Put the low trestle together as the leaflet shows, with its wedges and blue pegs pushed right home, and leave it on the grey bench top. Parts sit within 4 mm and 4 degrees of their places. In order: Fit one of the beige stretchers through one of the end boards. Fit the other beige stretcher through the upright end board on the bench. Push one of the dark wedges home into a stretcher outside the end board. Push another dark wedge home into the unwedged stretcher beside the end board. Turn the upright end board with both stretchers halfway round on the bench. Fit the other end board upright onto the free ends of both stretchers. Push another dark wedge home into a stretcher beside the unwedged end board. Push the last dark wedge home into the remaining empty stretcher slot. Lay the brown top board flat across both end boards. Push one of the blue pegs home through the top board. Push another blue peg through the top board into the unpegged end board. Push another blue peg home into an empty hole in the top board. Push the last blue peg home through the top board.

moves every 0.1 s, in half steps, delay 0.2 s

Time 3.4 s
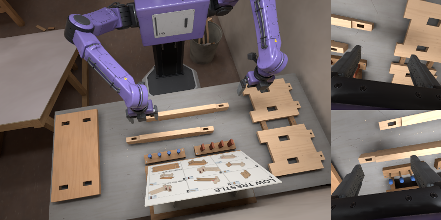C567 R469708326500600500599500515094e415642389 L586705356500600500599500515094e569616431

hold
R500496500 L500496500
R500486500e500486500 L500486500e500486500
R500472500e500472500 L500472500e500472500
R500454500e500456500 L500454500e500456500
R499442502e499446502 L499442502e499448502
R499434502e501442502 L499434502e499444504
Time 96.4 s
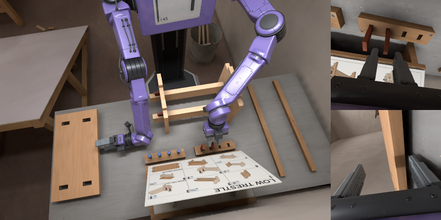C567 R411742304402513484512599502088e462668362 L545731303506593463599500516032e586642383

L502534501
L502526501
L499520502
hold
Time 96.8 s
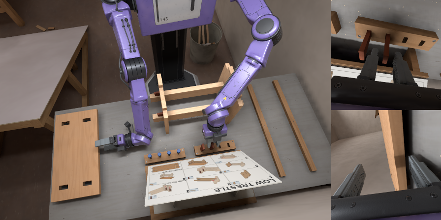C567 R411742304402513484512599502088e462667362 L545737302506593463599500516032e584645383

L500506500
L500502500
hold
hold
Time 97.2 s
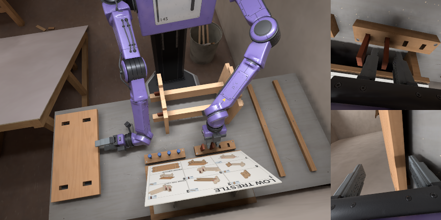C567 R411742304402513484512599502088e462668362 L545739303506593463599500516032e583646383

L500500500500500500468
hold
hold
hold
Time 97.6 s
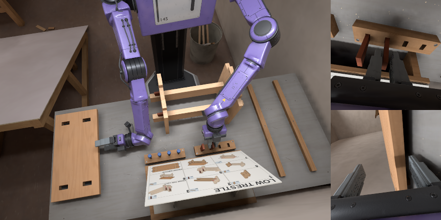C567 R411742304402513484512599502088e462668362 L545739303506593463599500516008e583646383

L501484502e508496500
L505458505502504501500e522476504
L514428510502510499500e540460513
L524404519504520499500
L539394530507530498500
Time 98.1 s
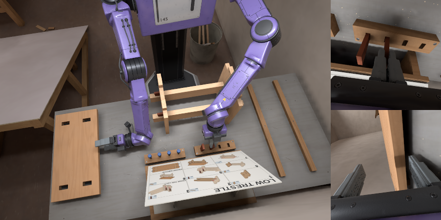C567 R411742304402513484512599502088e462668362 L545737303506593463599500516008e585645383

L554386538509538498500
L567390542509544498500e595450560
L577394545506548500500e599464569
L586406547504550499500e599478578
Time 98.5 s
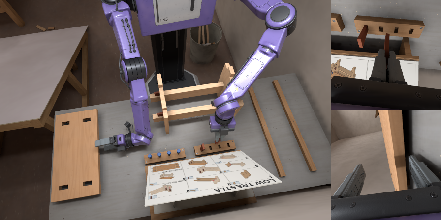C567 R411742304402512484512599502088e462668362 L552718308500594465600499498008e599633390

L594418549502552501500e595486585
L597430554500552500500e589498590
L595444560499552502500
L587454568498552501500
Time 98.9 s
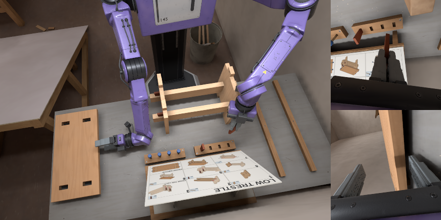C567 R411742304402512484512599502088e462668362 L566703315491594468595499470008e616630404

L576466578498552501500
L559480587497552503500
L539492596499550504500
L523502604499550504500
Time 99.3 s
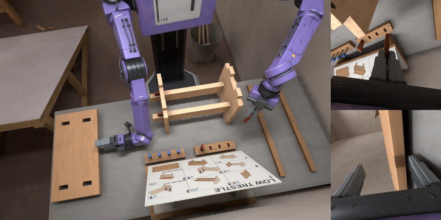C567 R411742304402512484512599502088e462668362 L580695326481594470583499444008e627632420

L505508607499550504500
L493512612498552506500
L483514614500552506500
L476514616500552506500
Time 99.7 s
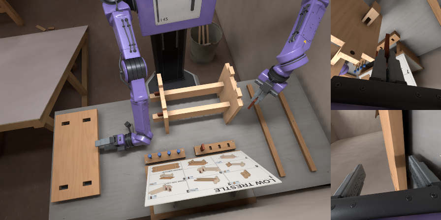C567 R411742304402512484512599502088e462668362 L584695343472593475563499423008e634636435

L469516616500552506500
L463516610498550508500
L459518603500546508500
L457520586500538506500
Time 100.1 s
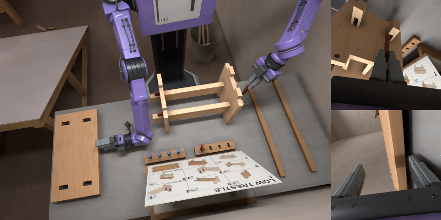C567 R411742304402512484512599502088e462667362 L580698362463591484538500408008e636640448

L459524565501530504500
L466524540501520502500
L476520520499510502500
L486514506
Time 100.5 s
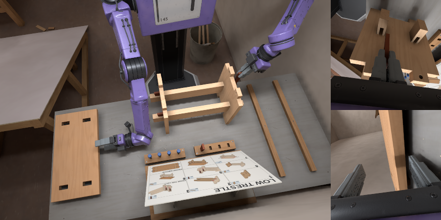C567 R411742304402512484512599502088e462667362 L574701375457590492518500402008e636642453

hold
hold
hold
L500504500
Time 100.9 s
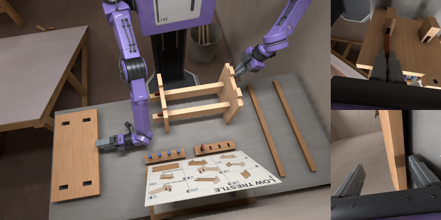C567 R411742304402512484512599502088e462667362 L571703377456590493516500401008e636642453

L500510500500502500500
L502516501
L500520500
L500524500
L498530501
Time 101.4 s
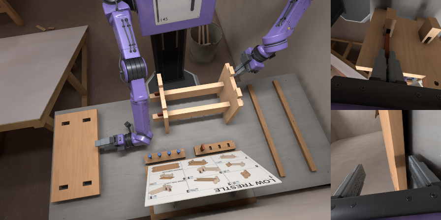C567 R411742304402513484512599502088e462667362 L571705377456590494515500401008e636642452

L498538501
L498546501
L496550499
Re498500499 L496552499e499512487
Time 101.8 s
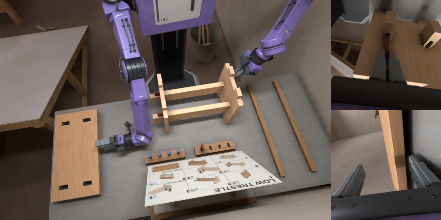C567 R411742304402513484512599502088e462667362 L571710377456590493515500401008e636643451

L496546499
L498538501498500499500
L500530500
L500522500
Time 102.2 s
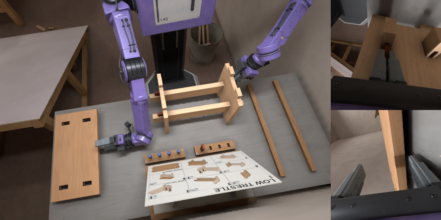C567 R411742304402513484512599502088e462667362 L570719377456590494514500401008e636645448

L498516499
L500510500
hold
L500506500
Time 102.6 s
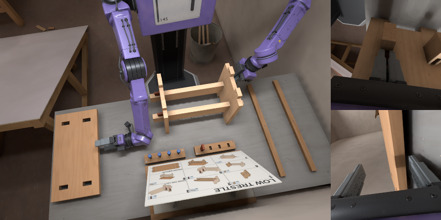C567 R411742304402513484512599502088e462667362 L570722377456590493515499401008e636645448

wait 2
L500504500500500500522
L502500501
L504490501
L508476500
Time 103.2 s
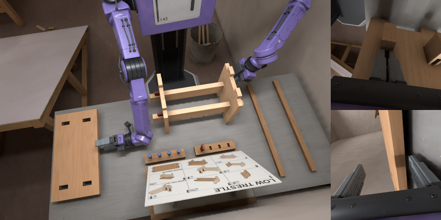C567 R411742304402513484512599502088e462667362 L570722376456590493515499401029e636645448

L517460492501496498500
L528450481501490498500
L540446455503480497500
L547450430503472497503
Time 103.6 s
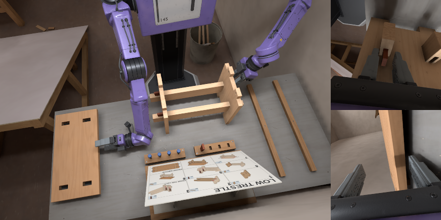C567 R411742304402512484512599502088e462667362 L572718376457590493516499401030e636644450

L548458403504462495500
L547468386504456495500
L541476378504452493500
L535482375504452493500e484482417
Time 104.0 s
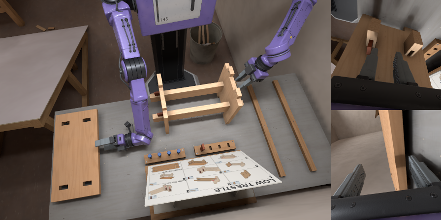C567 R411742304402512484512599502088e462667362 L580710364460591487532501405033e636641444

L527484377504450493500
L520486377504450495500
L505488379504450495500
L489490383504450495500
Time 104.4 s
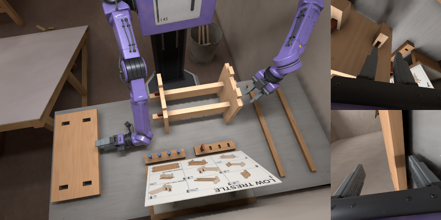C567 R411742304402513484512599502088e462667362 L585707344468593480557502418033e632638429

L465494388504450495500e445482399
L444496395502450494500
L423502405502450494500
L407508416501450496500
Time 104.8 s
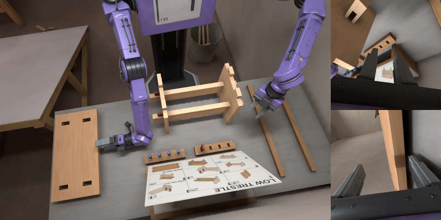C567 R411742304402513484512599502088e462667362 L583705324477594475578502437033e624635412

L396516427501450496500e409486410
L391526436499450498500e404494415
L389540446499450498500e399502424
L390554454496450499500e397508431
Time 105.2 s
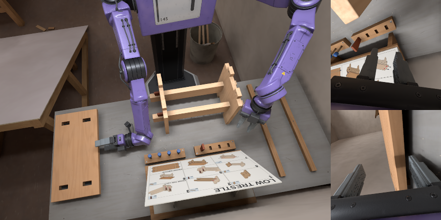C567 R411742304402513484512599502088e462667362 L568707311487595472592501461033e609632397

L391568465494450498500e395518439
L396576473492450500500
L404578481490454499500
L415574486492458500500
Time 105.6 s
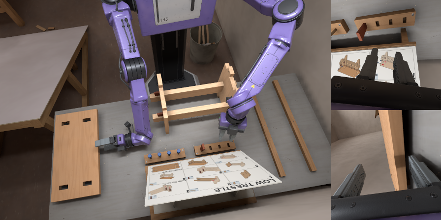C567 R411742304402513484512599502088e462667362 L550715303497595468599500489033e591634386

L434560492492468500500
L453544497494476500500
L473526499
hold
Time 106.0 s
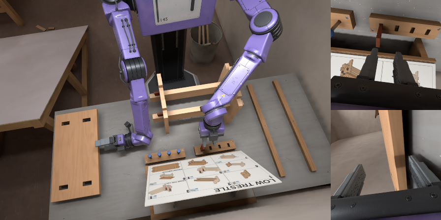C567 R411742304402513484512599502088e462667362 L536727301505593464599500512033e577639381

hold
hold
hold
L499514502
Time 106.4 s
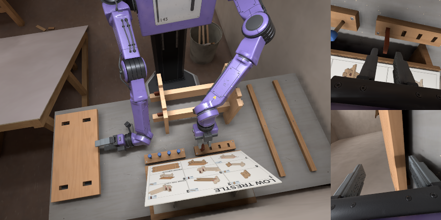C567 R411742304402513484512599502088e462667362 L534729301506593463599500516033e575639381

L499530502
L499544502
L499546502e492536498
L500538500
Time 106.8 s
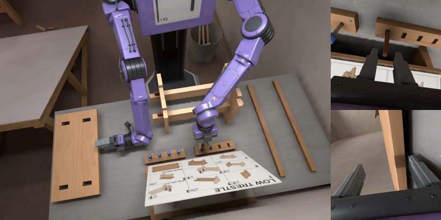C567 R411742304402513484512599502088e462667362 L534733301506593463599500516033e574642381

L499530502
L500516500
L499510502
L498504499
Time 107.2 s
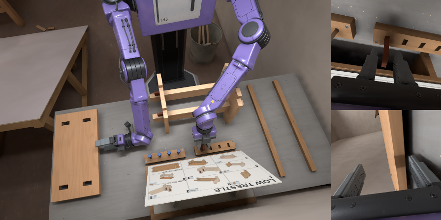C567 R411742304402513484512599502088e462667362 L534739301506593463599500516033e573646381

hold
hold
L500500500500500500467
hold
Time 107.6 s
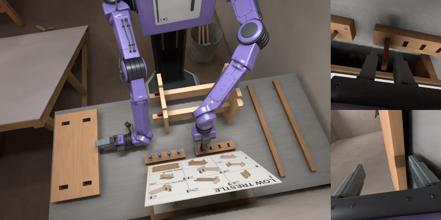C567 R411742304402513484512599502088e462667362 L534739301506593463599500516033e573646381

hold
hold
L502494501500502500500
L503472503500504500500
L509446507502508501500
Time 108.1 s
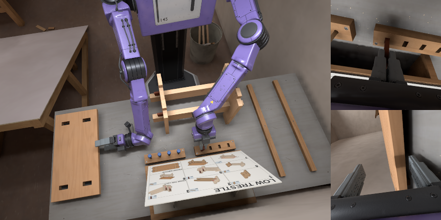C567 R411742304402513484512599502088e462667362 L534739301506593463599500516008e573646381

L521424514502514501500
L535414522504524501500e573438521
L549412533504534501500e593442530
L561412540504544501500e606446543
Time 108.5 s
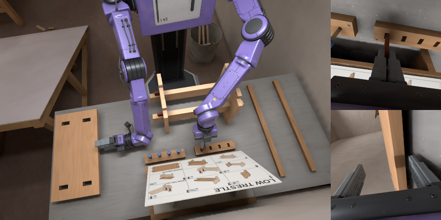C567 R411742304402513484512599502088e462667362 L536731302504593463599500511008e579638382

L569414544504548499500e611454554
L572414547504550501500e609462562
L575416550502550501500e607474570
L577418551502552501500e600482574
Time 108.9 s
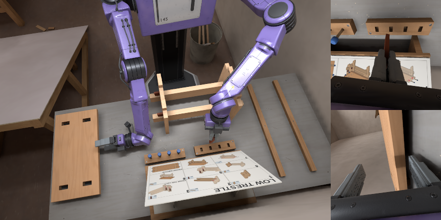C567 R411742304402512484512599502088e462667362 L546716308495593465599500487008e597630390

L579424551500552500500e594492579
L581428550499552502500
L581432550499550502500
L581440550498550501500
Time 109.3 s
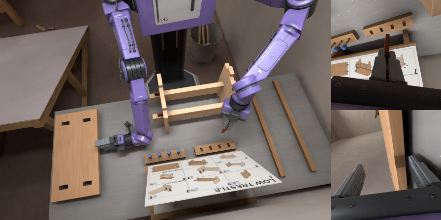C567 R411742304402512484512599502088e462667362 L558703316485593468591501459008e614627402

L580454549498552501500
L576468548498552501500
L571488549498552501500e543528562
L563504551497550503500e537536554
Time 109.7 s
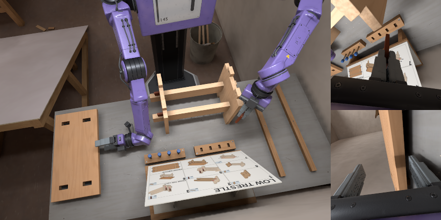C567 R411742304402512484512599502088e462667362 L571693324475593472576500435008e624629415

L551518556497550503500
L536524562497550503500
L516528567496550505500
L499528570498550506500
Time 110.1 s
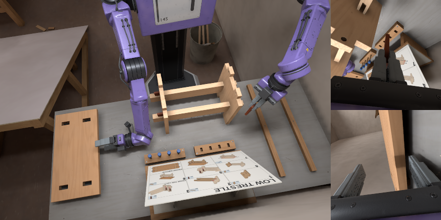C567 R411742304402512484512599502088e462667362 L582694333467592479554500416008e630634424

L481528567500546506500
L472526561500542506500
L466526547501532504500
L468526533499524504500
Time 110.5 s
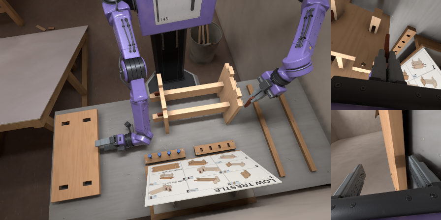C567 R411742304402512484512599502088e462667362 L582698344459590488528500404008e632637430

L474522518
L483516508
L491510502
hold
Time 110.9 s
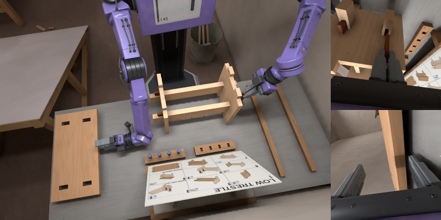C567 R411742304402513484512599502088e462667362 L577702349456590493515500401008e633638430

hold
hold
hold
hold
hold
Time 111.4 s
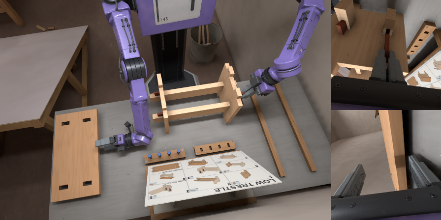C567 R411742304402513484512599502088e462667362 L576703350456590493515500401008e632639429

L501498498
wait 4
L498504501501502498500
L495510503
L495514503
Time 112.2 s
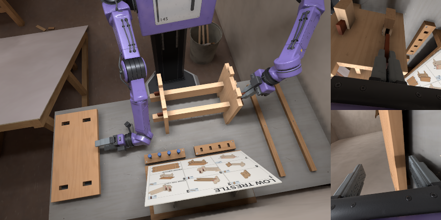C567 R411742304402512484512599502088e462667362 L576703349456590493515500401008e632639429

L495518503
L498524501
L498530501
L498540499
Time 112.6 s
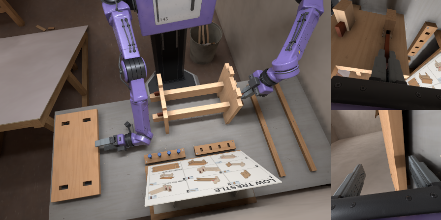C567 R411742304402513484512599502088e462667362 L575706350457590494514500401008e632639428

L498546499e498522491
L496550499
L496550499
L496546501
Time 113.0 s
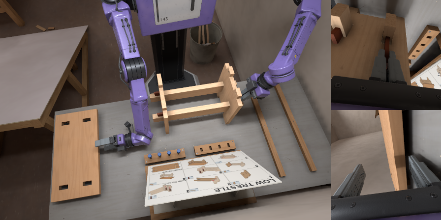C567 R411742304402513484512599502088e462667362 L575713350457590494514500401008e632642427

L498540501
L498530501
L498522499
L498516499
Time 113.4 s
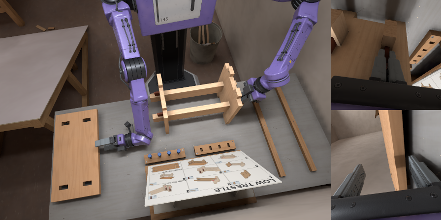C567 R411742304402513484512599502088e462667362 L574720350457590494514500401008e631644426

L498512499
hold
hold
hold
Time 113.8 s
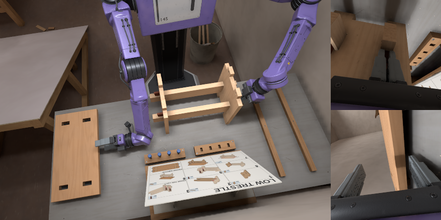C567 R411742304402513484512599502088e462667362 L574722349457590493515500401008e631644425

R490506497 L500502500500500500522
R480510496499500502500 L500500500
R468514495 L502492501
R462510494 L506478502
R460506495500502500500 L518464503501498498500
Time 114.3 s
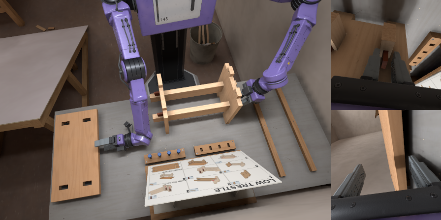C567 R409743304402512484512599502088e461670362 L574722349457590494514500401030e631644425

R462502495 L529456506502492499500
R468500495 L548452507504484499500
R474500495 L562454509506476500500
R484500498 L576460509507466498500
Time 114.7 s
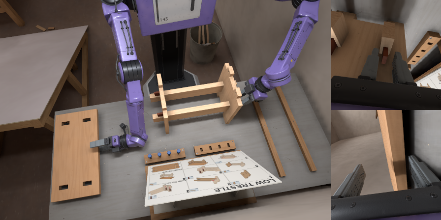C567 R403744303402512485512599502088e457671362 L577717350458590493517500401030e632642429

R492500500500498500460 L584466511509460496500
R496500501500498500460 L590472513509456496500
R498498499500500500460 L589474515511456497500
R499496498500500500460 L591476515512454495500
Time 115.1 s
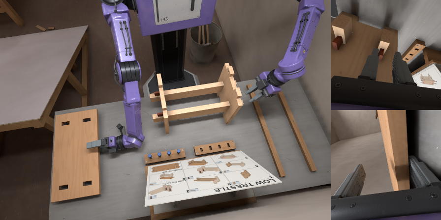C567 R400745302402512485512599502058e456672362 L590710351460591489535504407030e635640437

R500496500500500500465 L589474517512454495500
R500496500 L591474517510454494500
R502492501500500500500 L588476519509456496500
R514474502503500490500 L584478518509458496500
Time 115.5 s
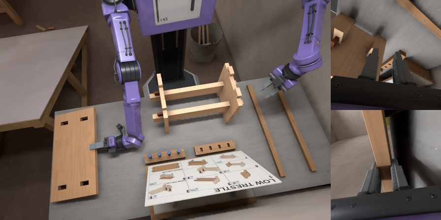C567 R400745302402513484513599502024e456671362 L605706354466593485559508420030e636640445

R526454503505500476500 L575480515509462496500
R534434505505500466500 L557484512507472498500
R533424507508500458500 L543488510505480497500
R523420507508502457500e486334490 L523494507
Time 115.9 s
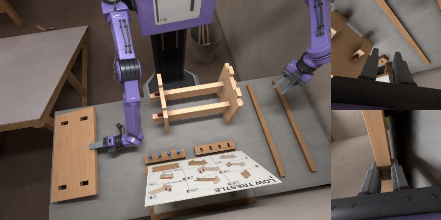C567 R401741302404522484521598504024e459657358 L618702356472594482576511436030e636640450

R511420505509502453500
R498424501510502451500 L504498501500498500500
R485424500510500451500 L500498500
R478428498509500453500
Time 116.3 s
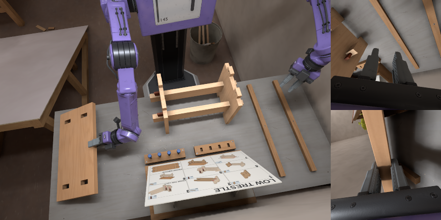C567 R404729303412546486545589507024e455630357 L622701357474595482580511441030e636640450

R474430497507500452500
R468434495507502454500e377420540
R464436494507500454500
R458440494507500454500
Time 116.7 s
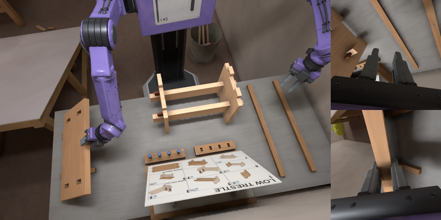C567 R400717302429570489569572511024e438612363 L622701357474595482581511442030e636640450

R454442493507500454500
R450448492506500456500 L501500502
R449452490506500458500
R445458489505500460500
